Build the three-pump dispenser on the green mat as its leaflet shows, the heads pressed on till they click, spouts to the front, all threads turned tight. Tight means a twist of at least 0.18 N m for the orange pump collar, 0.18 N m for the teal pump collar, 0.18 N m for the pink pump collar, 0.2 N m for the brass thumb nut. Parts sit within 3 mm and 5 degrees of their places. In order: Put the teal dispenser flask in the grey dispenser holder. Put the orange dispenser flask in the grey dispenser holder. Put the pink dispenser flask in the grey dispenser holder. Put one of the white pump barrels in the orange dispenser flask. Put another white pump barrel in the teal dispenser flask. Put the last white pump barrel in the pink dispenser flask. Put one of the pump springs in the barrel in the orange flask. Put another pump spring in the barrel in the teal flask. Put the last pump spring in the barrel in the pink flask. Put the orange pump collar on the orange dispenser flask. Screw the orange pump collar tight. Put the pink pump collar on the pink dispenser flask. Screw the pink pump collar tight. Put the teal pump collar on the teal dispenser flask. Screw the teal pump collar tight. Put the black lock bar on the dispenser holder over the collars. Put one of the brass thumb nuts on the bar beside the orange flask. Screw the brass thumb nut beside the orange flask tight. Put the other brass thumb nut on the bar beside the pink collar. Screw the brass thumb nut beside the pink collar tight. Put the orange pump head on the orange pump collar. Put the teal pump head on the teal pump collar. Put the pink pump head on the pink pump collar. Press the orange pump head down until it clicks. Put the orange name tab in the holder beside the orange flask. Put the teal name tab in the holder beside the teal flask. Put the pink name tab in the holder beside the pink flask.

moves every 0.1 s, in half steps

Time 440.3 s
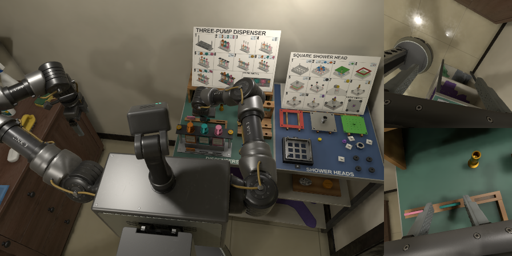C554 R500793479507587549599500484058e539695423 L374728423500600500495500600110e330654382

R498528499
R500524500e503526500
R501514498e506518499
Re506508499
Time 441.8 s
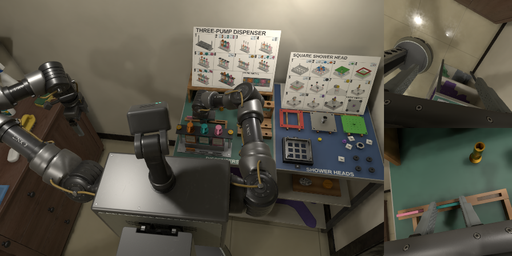C554 R500798479508587548599500484043e539700422 L374728423500600500495500600110e330654382

R500478500
R500452500
R501424498
R501402496
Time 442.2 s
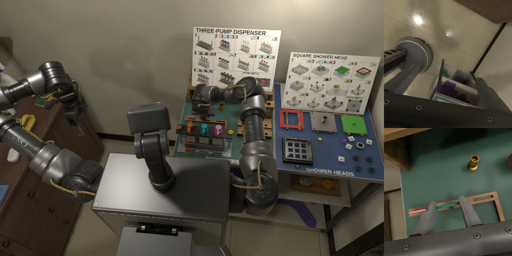C554 R500786479507587549599500485043e541693422 L374728424500600500495500600110e330654382

R499394482e512414491
R498394466e511416488
R496402449e515420484
R495410436
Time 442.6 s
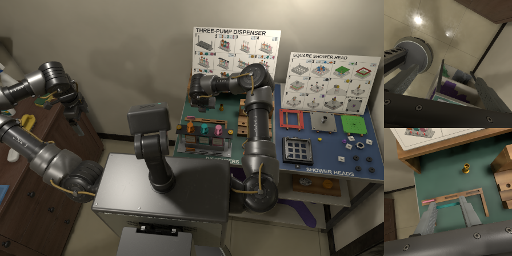C554 R499763470507587549599501485043e544675420 L374728424500600500495500600110e330654382

R495418424
R495426416
R493438410e486416469
R492450401e475416466
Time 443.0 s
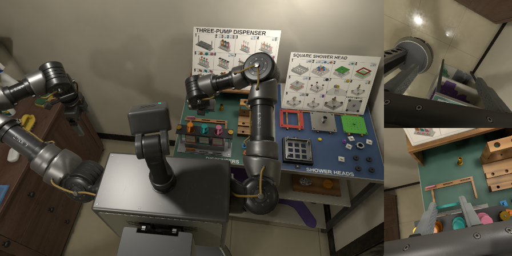C554 R498748452507587549599501485043e545659414 L374728424500600500495500600110e330654382

R491470396e464428468
R491494396e452444474
R494530408e442480491
R496560425
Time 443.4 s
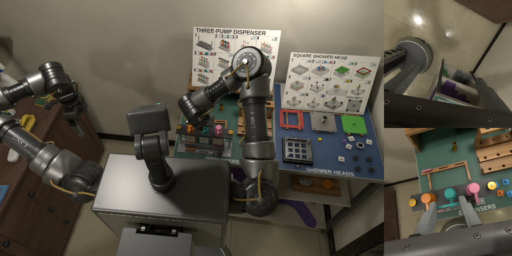C554 R496750431507587549599500485043e535648410 L374728423500600500495500600110e330654382

R497586450
R497604470
R498612486
R500610493e463602530
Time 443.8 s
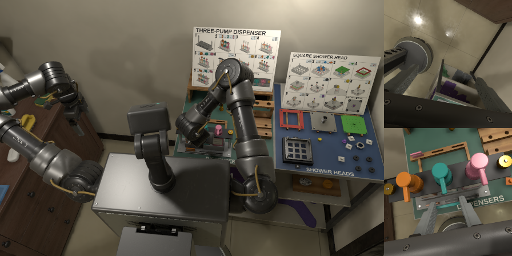C554 R496772426508587548599500484043e524665417 L374728424500600500495500600110e330654382

R503606500e481602526
R501596506e503606522
R501574508e509582514
R504552508
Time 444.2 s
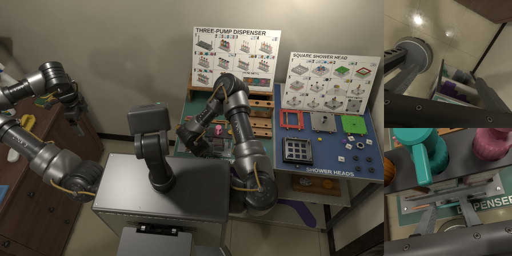C554 R496791427508587548599500484043e523686421 L374728424500600500495500600110e330654382

R502524504
hold
hold
R500500500
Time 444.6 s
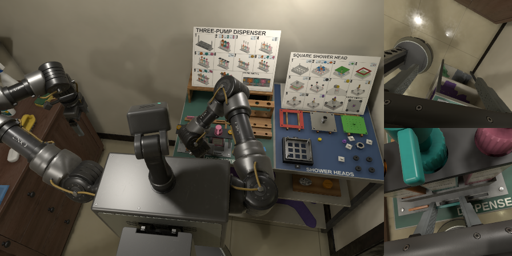C554 R496793427508587549599500484043e524689422 L374728423500600500495500600110e330654382

hold
hold
R501506506
R500514510
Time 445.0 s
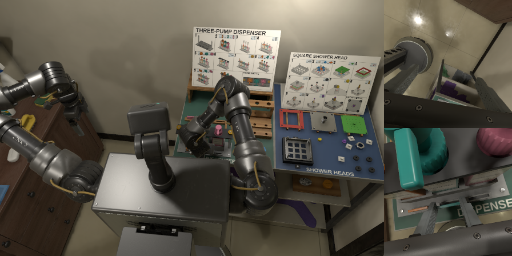C554 R496794428508587548599500484043e524689422 L374728423500600500495500600110e330654382

R501518508
R500514503
R500508500
hold
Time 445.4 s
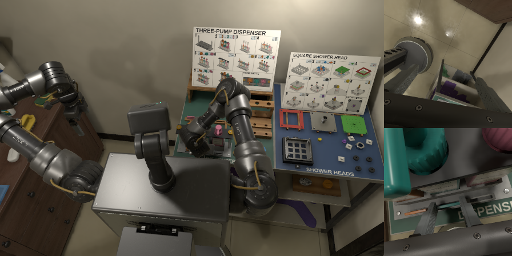C554 R496796429508587548599500484043e525692422 L374728424500600500495500600110e330654382

hold
R500504500
R500508500
hold
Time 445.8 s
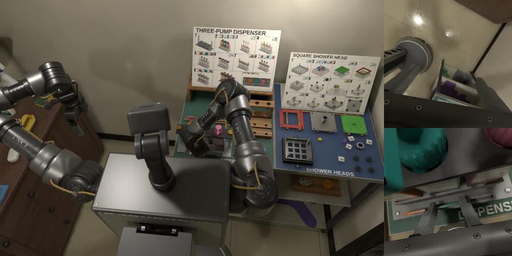C554 R496797429508587548599500484043e525693422 L374728423500600500495500600110e330654382

hold
R500500500500500500511
hold
hold
hold
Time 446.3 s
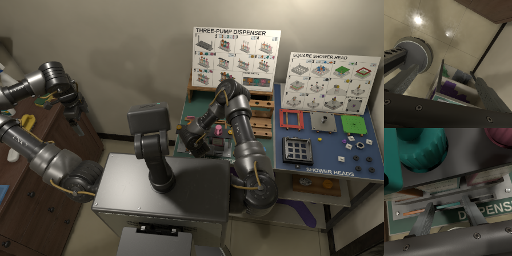C554 R496797429508587548599500484054e525693422 L374728424500600500495500600110e330654382

hold
hold
R501478498
R501452498
R500422500
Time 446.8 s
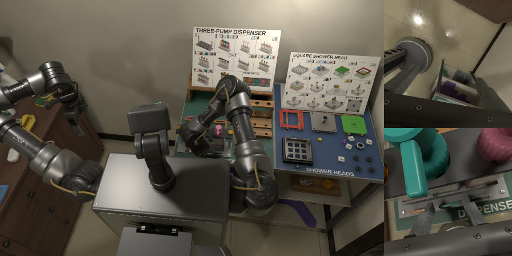C554 R496791429507587548599500484054e525689422 L374728424500600500495500600110e330654382

R502402501
R500392503e514394481
R499392504e515396474
R494396518e526404472
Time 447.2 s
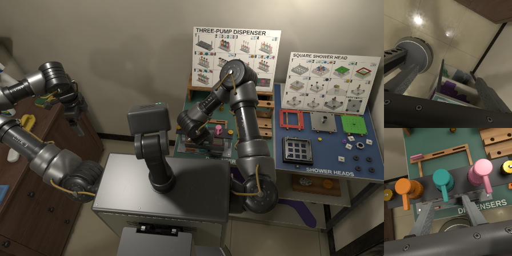C554 R496767430507587549599500485054e528667418 L374728423500600500495500600110e330654382

R490404537500500500504
R480426563
R474448585
R471476598
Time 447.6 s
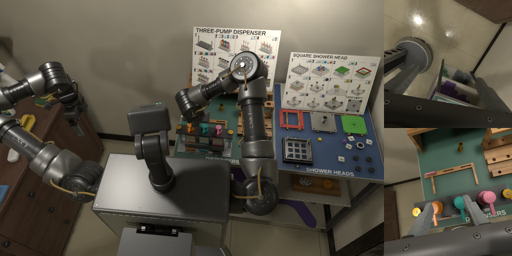C554 R492753445507587548599500484058e534656414 L374728423500600500495500600110e330654382

R469500604
R470524603e474538515
R471542596
R473556590
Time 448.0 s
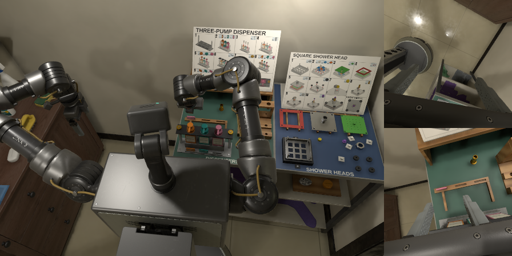C554 R485758466508587548599500484058e530664417 L374728423500600500495500600110e330654382

R474572581
R478586569e464590518
R484596555e471600516
R488600536e484606511
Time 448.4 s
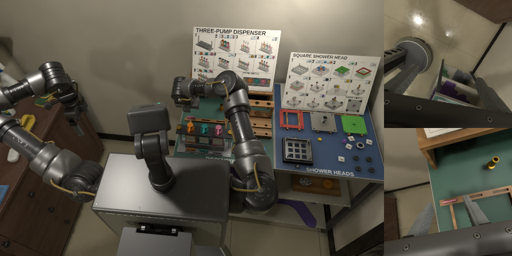C554 R481777480507587548599500484058e523682421 L374728424500600500495500600110e330654382

R493598520e488600506 Le498500499
R498580506e493574502
R500556500e496550499
R500530497e503530500
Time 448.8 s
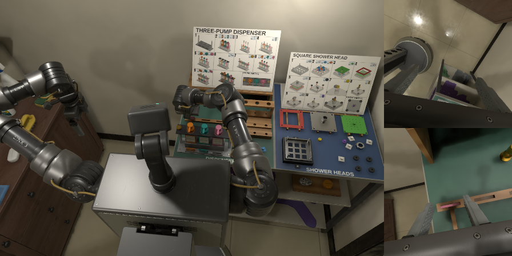C554 R481792482507587548599500484058e521699422 L374728424500600500495500600110e330654382

hold
hold
hold
R503512500
R503524500
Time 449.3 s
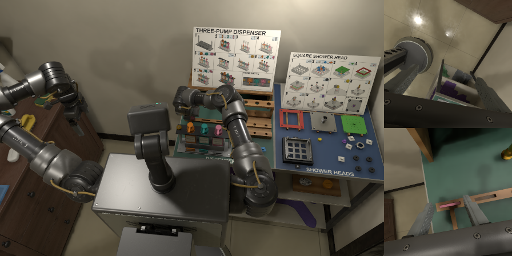C554 R481793482507587549599500485058e521701422 L374728423500600500495500600110e330654382

R503528500
R500524500
R500514500
hold
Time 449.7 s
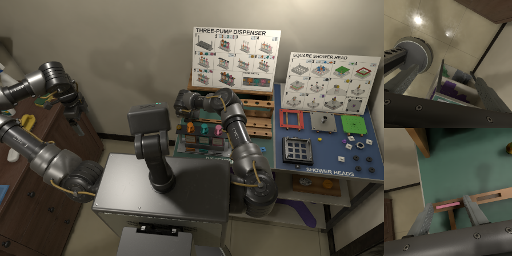C554 R481798482507587548599500485058e520705421 L374728424500600500495500600110e330654382

hold
R500500500500500500480
R500500500
hold
hold
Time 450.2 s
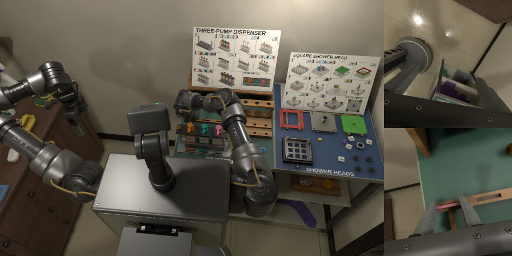C554 R481798482507587549599500485043e520705421 L374728424500600500495500600110e330654382

hold
hold
R501500498500500500494
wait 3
R500478500
R500452500
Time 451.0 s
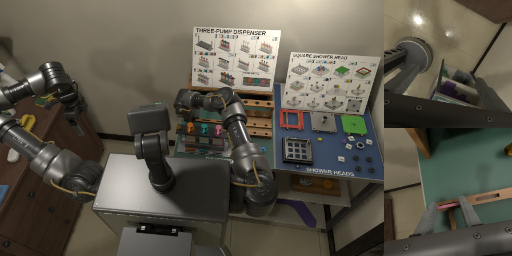C554 R481795482507587549599500485043e521704421 L374728424500600500495500600110e330654382

R500422500
R504406495
R510398483
R517398468e534418498
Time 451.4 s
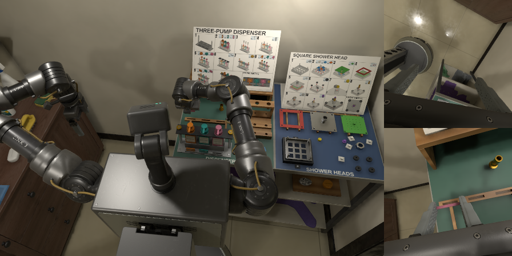C554 R482775479507587549599500485043e525690422 L374728424500600500495500600110e330654382

R526406452e545418494
R534416438e550426490
R540424430e548420483
R542430424e542414477
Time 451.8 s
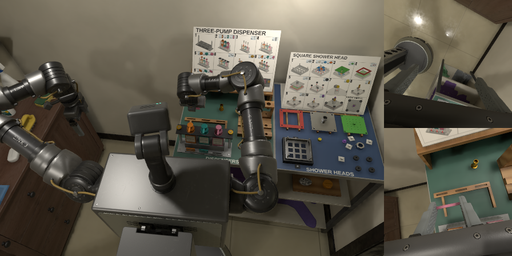C554 R488759468507587549599501485043e536672420 L374728424500600500495500600110e330654382

R544442418e537412470
R546450412e535416466
R550460407e537432468
R552470407e531436466
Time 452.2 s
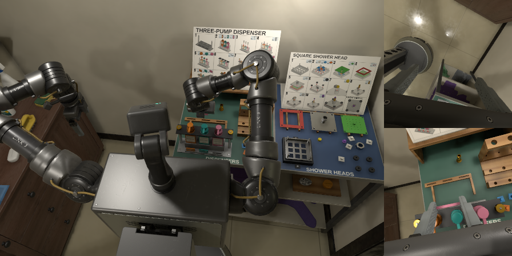C554 R499747447507587549599501485043e544655413 L374728423500600500495500600110e330654382

R554490405e517442468
R551510406e508464479
R545538416e496502502
R537566430e480534523
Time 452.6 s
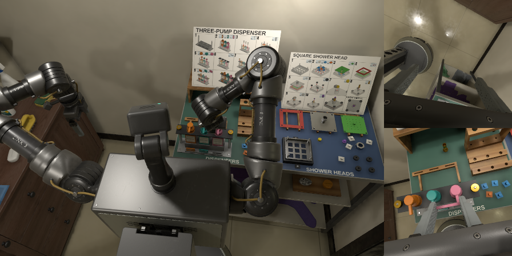C554 R508749430507587549599501485043e546648409 L374728423500600500495500600110e330654382

R525590454
R516604472
R508610486
R502608494
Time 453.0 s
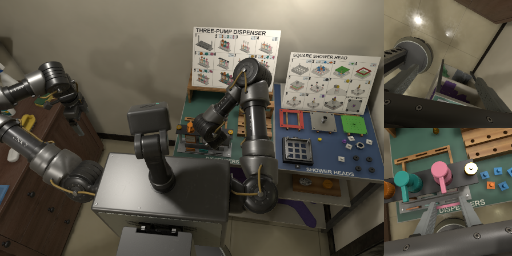C554 R512773423507587548599500484043e539667418 L374728424500600500495500600110e330654382

R502602501e484602525
R501592506e500594517
R501570508e510572510
R502550507
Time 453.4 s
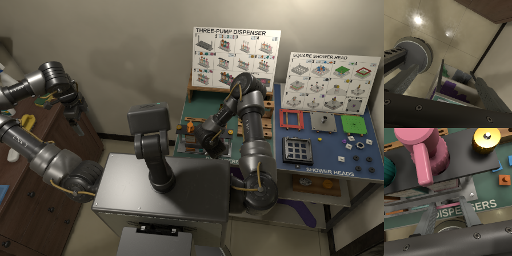C554 R512791425508587549599500484043e538687422 L374728424500600500495500600110e330654382

R502524504
hold
R500498500
hold
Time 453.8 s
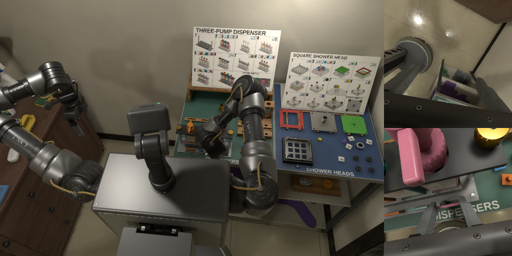C554 R513793425507587549599500485043e540690422 L374728423500600500495500600110e330654382

R500502500
R501508506
R502514511
R503516510
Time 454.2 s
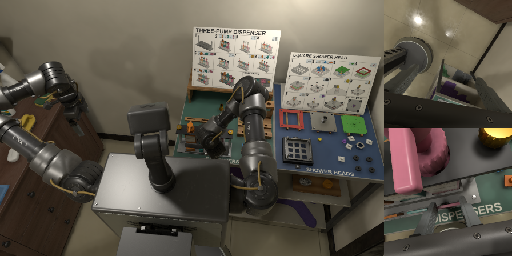C554 R513795427508587549599500484043e541691422 L374728423500600500495500600110e330654382

R502514501
R501508498
R500504500
hold
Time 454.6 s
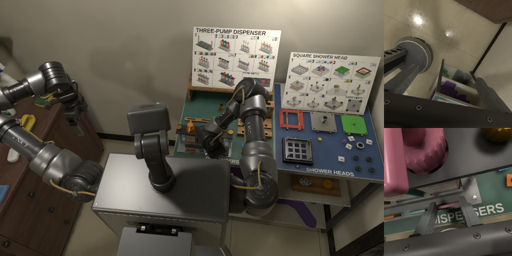C554 R513796427507587549599500485043e542693422 L374728423500600500495500600110e330654382

hold
R500504500
R500506500
hold
R500502500
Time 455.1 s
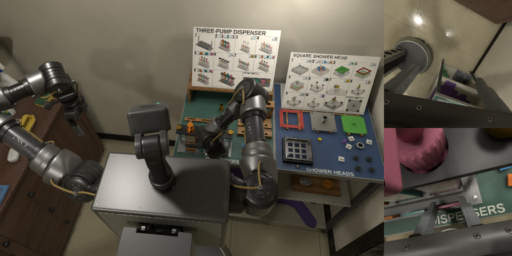C554 R513797427507587549599500484043e542694422 L374728424500600500495500600110e330654382

hold
hold
R501500498500500500511
hold
hold
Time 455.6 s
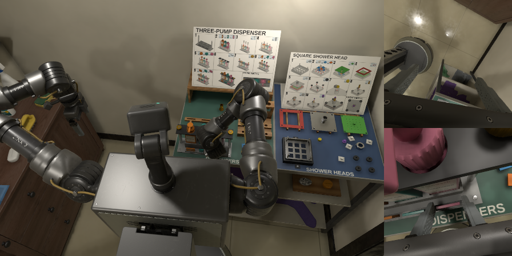C554 R513797427508587549599500484054e542694422 L374728424500600500495500600110e330654382

hold
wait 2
R500480500
R498458499
R498434499494500501500
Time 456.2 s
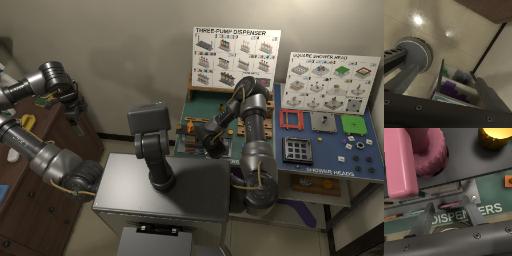C554 R513793427507587549599500484054e542690422 L374728424500600500495500600110e330654382

R499418494489500502500
R500406490483500502500e544396478
R498404483478500503500e553394470
R495404476472500504500e554400461
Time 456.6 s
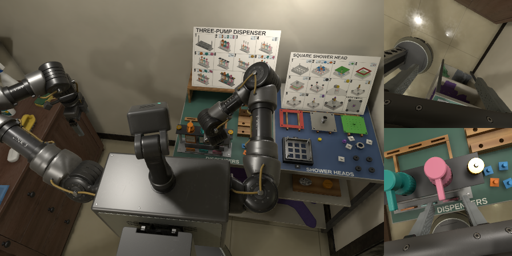C554 R512774424506592538599500484054e550670418 L374728424500600500495500600110e330654382

R496404472472500504500
R496408469475500504500
R496420469476500505500
R496438475480500503500
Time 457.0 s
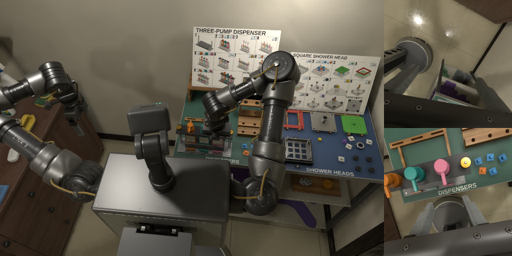C554 R511755418503598520599500485054e560653409 L374728423500600500495500600110e330654382

R498458483486500502500
R498480493
R500494500497500500500
hold
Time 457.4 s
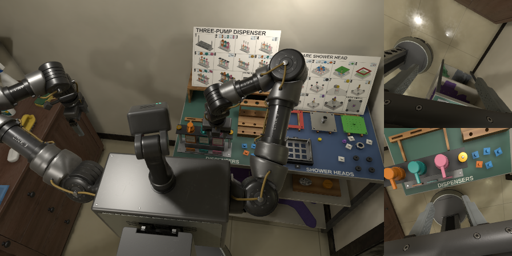C554 R511749416502599514599500485054e562649406 L374728423500600500495500600110e330654382

R500500500
hold
hold
hold
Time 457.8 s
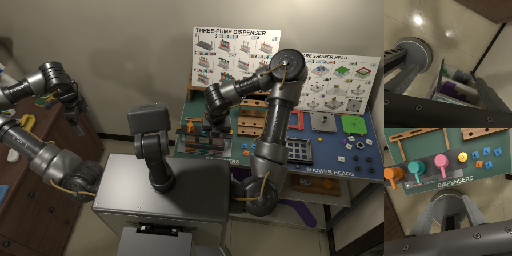C554 R511749416502599514599500485054e562649406 L374728423500600500495500600110e330654382

hold
hold
hold
hold
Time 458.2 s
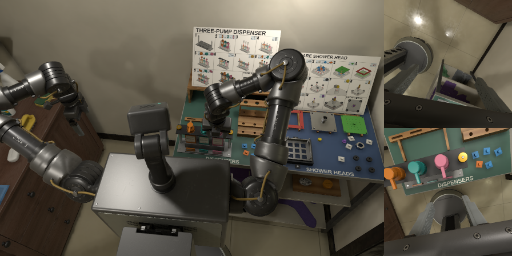C554 R511749416502599514599500485054e562649406 L374728424500600500495500600110e330654382

done
